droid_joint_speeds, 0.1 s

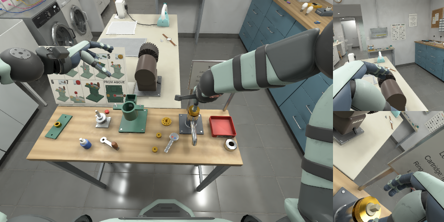R joints 141 4 29 114 34 5 17, 525 -120 168, 0 2 -100, 98 -18 0, 54, tips 13 6 105, 20 73 106, 5 73 105, -8 33 55. L joints 146 69 51 118 28 -1 -14, 527 183 373, 24 -73 -64, -97 -10 -24, 81, tips 13 11 103, 20 -89 104, 5 -89 105, -8 -34 55. Torso joints 820. Base. Head 0 53. Camera 128 2 645, 60 0 -80, 0 -100 0

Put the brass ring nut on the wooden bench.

[-0.40, -0.66, 0.20, -0.80, 1.06, -1.14, 1.79, 0.31, 0.000, 0.000, 0.000, 0.000, 0.000, 0.000, 0.000, 0.000, 0.000, 0.000, 0.000, 0.000, -0.01, -0.02, 0.00, 0.00, -0.01, 0.01, 0.01, 0.00, 0.000, 0.000, 0.000, 0.000, 0.000, 0.000, 0.000, 0.000, 0.000, 0.000, 0.000, 0.000, 0.000, 0.000, 0.000, 0.00, 0.00, 0.00]
